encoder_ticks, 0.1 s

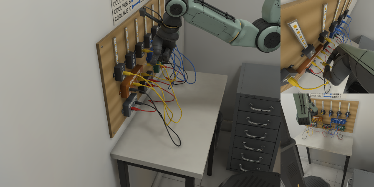R joints -48 8 112 -20 -109 105, 442 326 281, 5 47 -88, 52 -77 -38, 0, tips 23 45 128, 24 69 130, 8 54 75, -14 52 67. Torso joints 821. Base. Camera -223 1051 780, 61 -59 -53, -72 -69 -6
1499,2136,3324,1826,812,3243,0,23,45,128,24,69,130,8,54,75,-14,52,67,821,0,0,2048

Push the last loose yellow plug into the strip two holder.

1513,2176,3280,1847,791,3354,0,26,62,118,28,51,119,8,54,75,-14,52,67,821,0,0,2048
